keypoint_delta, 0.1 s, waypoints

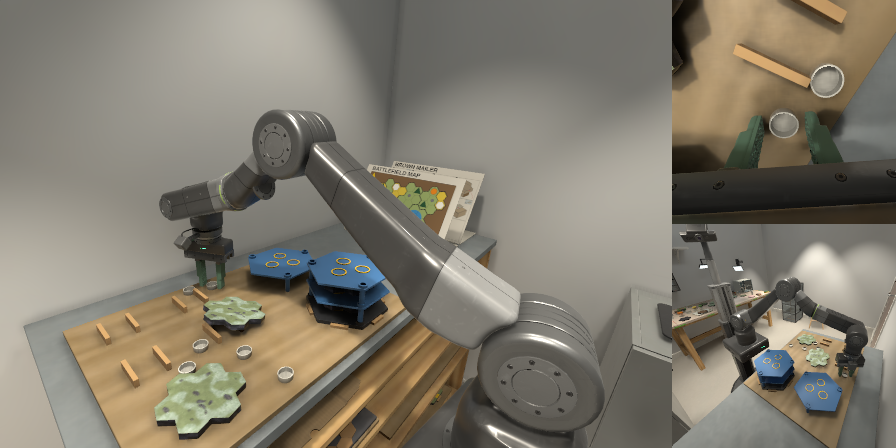R -304 427 741, 0 100 0, -98 0 20, 39. Base. Camera 458, 2 32 95, 100 -5 0

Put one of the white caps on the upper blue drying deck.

R500500501486499501513499496 B500500500
